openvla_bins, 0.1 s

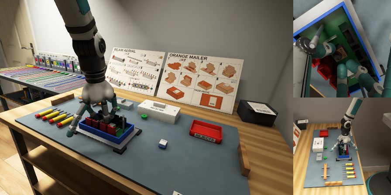R -156 79 512, 2 89 45, 94 14 -31, 23, tips 0 -31 146, 113 -37 129, 9 12 147, -8 10 146, -112 -36 129. Base. Camera 338, 5 -92 -38

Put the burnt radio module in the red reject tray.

128 130 129 128 128 128 37 128 128 128 128 128 128 128 128 128 128 128 128 128 128 128 128 128 128
